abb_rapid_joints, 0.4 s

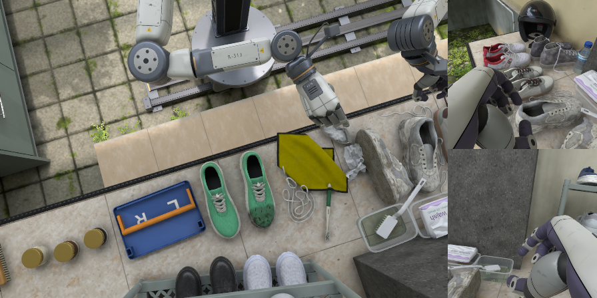R joints 75 23 -79 109 7 -64 106, 614 87 315, 49 56 -67, 84 -10 53, 18, tips 15 24 125, 15 70 126, 6 44 75, -10 40 66, -21 39 60. L joints 71 50 -63 108 27 -109 134, 624 335 284, 59 -1 -81, -9 -100 -5, 12, tips 17 -28 106, 18 -66 107, 6 -44 74, -10 -40 66, -21 -39 60. Torso joints 638. Base. Camera 718 -244 1066, -13 4 -99, 24 97 0
T_ROB_R: MoveAbsJ [74.8,22.8,-79.2,108.9,6.9,-64.0,105.8], vmax, fine, tool0;
T_ROB_R: g_MoveTo 18.1;
T_ROB_R: Set_thumb [14.7,23.6,124.7];
T_ROB_R: Set_index [15.2,69.7,125.5];
T_ROB_R: Set_middle [6.1,43.7,74.6];
T_ROB_R: Set_ring [-10.1,40.3,66.0];
T_ROB_R: Set_little [-21.5,39.1,59.6];
T_ROB_L: MoveAbsJ [70.7,49.9,-63.2,108.4,27.5,-109.3,134.0], vmax, fine, tool0;
T_ROB_L: g_MoveTo 12.0;
T_ROB_L: Set_thumb [17.3,-28.0,106.0];
T_ROB_L: Set_index [17.6,-66.4,107.4];
T_ROB_L: Set_middle [6.0,-43.7,74.1];
T_ROB_L: Set_ring [-10.1,-40.1,66.3];
T_ROB_L: Set_little [-21.4,-39.1,59.7];
Set_torso [637.7];
Set_base [0.0,0.0,0.0];

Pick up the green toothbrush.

T_ROB_R: MoveAbsJ [74.8,22.8,-79.2,109.0,6.9,-64.1,105.8], vmax, fine, tool0;
T_ROB_R: g_MoveTo 18.0;
T_ROB_R: Set_index [15.1,70.0,125.6];
T_ROB_R: Set_little [-21.2,39.1,59.7];
T_ROB_L: MoveAbsJ [70.7,50.0,-63.2,108.6,27.5,-109.4,134.0], vmax, fine, tool0;
T_ROB_L: g_MoveTo 12.1;
T_ROB_L: Set_thumb [17.3,-27.8,106.1];
T_ROB_L: Set_index [17.6,-66.5,107.5];
T_ROB_L: Set_middle [6.0,-43.8,74.7];
T_ROB_L: Set_ring [-10.1,-40.2,66.8];
T_ROB_L: Set_little [-21.0,-39.1,60.3];
Set_base [0.5,-11.2,-10.8];
